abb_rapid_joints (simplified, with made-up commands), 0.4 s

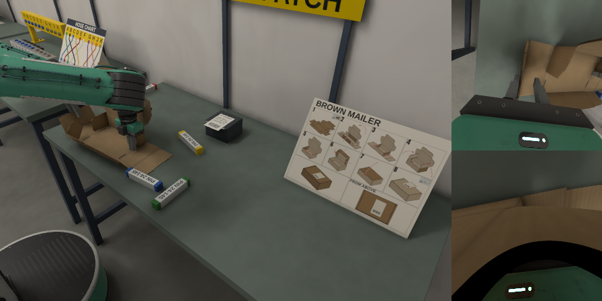R joints 74 34 -111 94 76 -64 57, 526 -167 15, -7 -1 -100, 15 -99 0, 3. L joints 52 50 -83 117 57 -63 78, 463 154 73, 12 -29 -95, 14 -94 30, 30. Torso joints 726. Base. Camera 34 -1159 758, 58 56 -59, 68 -73 -1
T_ROB_R: MoveAbsJ [73.6,33.9,-110.8,94.1,75.9,-64.0,57.3], v10, fine, tool0;
T_ROB_R: g_MoveTo 2.6;
T_ROB_L: MoveAbsJ [51.7,49.9,-83.1,116.9,57.5,-63.1,77.6], v10, fine, tool0;
T_ROB_L: g_MoveTo 30.4;
Set_torso [726.4];
Set_base [0.0,0.0,0.0];

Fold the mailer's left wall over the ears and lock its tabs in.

T_ROB_R: MoveAbsJ [72.8,33.2,-111.1,92.7,76.3,-63.7,56.1], v20, fine, tool0;
T_ROB_R: g_MoveTo 3.9;
T_ROB_L: MoveAbsJ [48.9,49.7,-83.3,114.2,56.0,-58.1,75.8], v80, fine, tool0;
T_ROB_L: g_MoveTo 24.4;
Set_base [0.0,-0.1,0.0];
